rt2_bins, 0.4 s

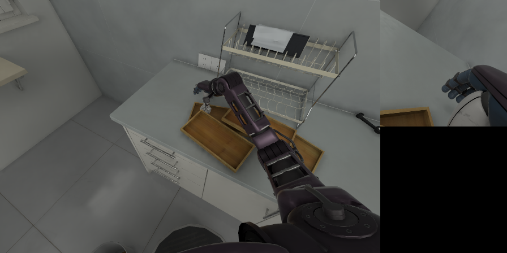R 615 -212 898, 17 5 -98, 95 27 18, 72, tips 13 -3 104, 18 82 105, 3 81 106, -10 82 102, -24 82 89. Base. Head -16 52. Camera 123 -24 1377, 59 -17 -79, -27 -96 0

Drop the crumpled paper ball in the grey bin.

0 128 128 128 128 128 128 27 128 128 128 128 128 128 128 128 128 128 128 128 128 128 128 130 124 124 128 128
